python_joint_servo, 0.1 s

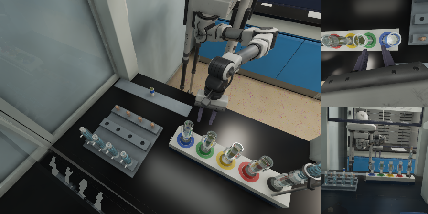R joints -71 108 82 89 82 81 -32, 803 230 285, 33 7 -94, 19 -98 0, 36. Torso joints 654. Base. Camera 1169 265 862, -47 -32 -82, -51 86 -4
arm.servo_j([-1.234, 1.890, 1.426, 1.551, 1.438, 1.422, -0.557])
arm.gripper.move(0.036)
torso.move(0.654)
base.move(0.000, 0.000, 0.000)

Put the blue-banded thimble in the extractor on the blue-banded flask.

arm.servo_j([-1.266, 1.879, 1.402, 1.729, 1.448, 1.405, -0.645])
arm.gripper.move(0.044)
torso.move(0.656)
